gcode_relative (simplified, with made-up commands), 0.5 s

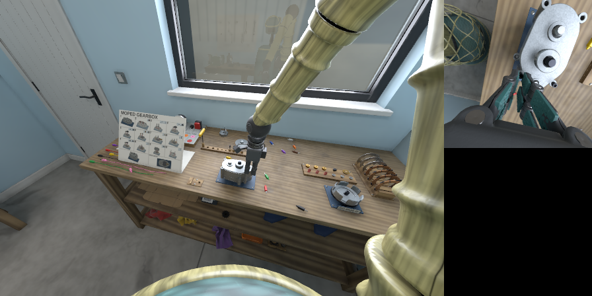R 586 -199 121, 1 0 -100, 93 -37 1, 9. Base. Camera 136 -11 619, 78 -10 -62, -13 -99 0

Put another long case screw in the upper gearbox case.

G91 G1 X0.3 Y0.1 Z-4.6 A0.0 B0.0 C0.0 S0.0
